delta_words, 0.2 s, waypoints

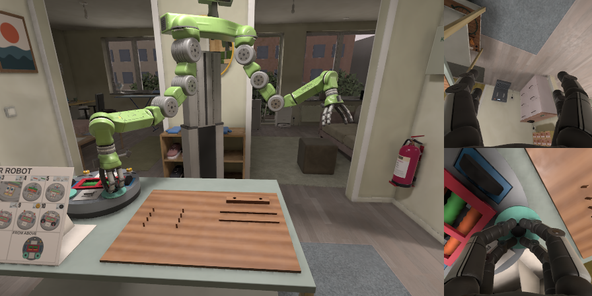R -436 412 767, 0 100 -1, 78 0 -63, 3, tips 19 -9 146, 18 10 146, -18 10 146, -18 -9 146. L 623 243 1158, 12 90 -42, 96 0 29, 126, tips 18 74 147, 18 -74 147, -18 -74 147, -18 74 147. Base. Camera 506, 0 31 95, 100 1 0

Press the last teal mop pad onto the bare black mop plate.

R right 2 down 16 away 2 tipaway 0 open 1t500500501i500500500m500500500r500498501 L left 2 up 1 near 3 tipaway 0 B500501500
